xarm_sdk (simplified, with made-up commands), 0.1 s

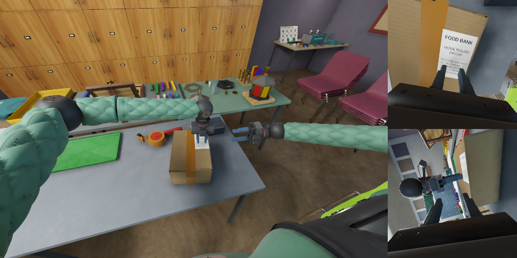R 569 -387 221, 29 95 -14, -4 -14 -99, 49. L 636 -236 163, 0 0 -100, -28 -96 0, 29. Base. Camera 142 -34 749, 69 -22 -68, -31 -95 0
right.set_servo_cartesian([568.9, -387.1, 221.2, -98.3, 0.0, -16.8])
right.set_gripper_position(380)
left.set_servo_cartesian([635.5, -235.9, 163.3, 179.8, 0.1, -16.4])
left.set_gripper_position(226)
base.move(0.0, 0.0, 0.0)

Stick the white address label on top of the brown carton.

right.set_servo_cartesian([565.5, -396.8, 241.4, -98.2, 0.1, -16.8])
right.set_gripper_position(620)
left.set_servo_cartesian([638.5, -225.0, 208.9, 179.9, 0.0, -16.5])
left.set_gripper_position(457)
base.move(0.1, 0.0, 0.0)
